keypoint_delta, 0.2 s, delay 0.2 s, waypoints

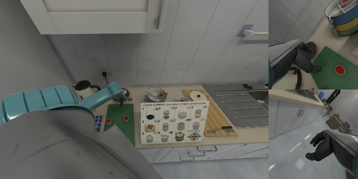R 711 611 -237, 0 100 0, 97 0 24, 38, tips 15 20 124, 24 73 125, 7 73 125. L -81 558 433, -7 99 -10, -17 -11 -98, 36, tips 15 -12 124, 15 -82 125, 6 -43 74. Base. Head 46 45. Camera 722, 0 70 71, 100 0 0

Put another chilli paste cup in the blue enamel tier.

R500501500496499498505499501t500500500i500500500m500500500 L435550449489500507491500497t500500500i500500500m500500500 B500500500 E500500
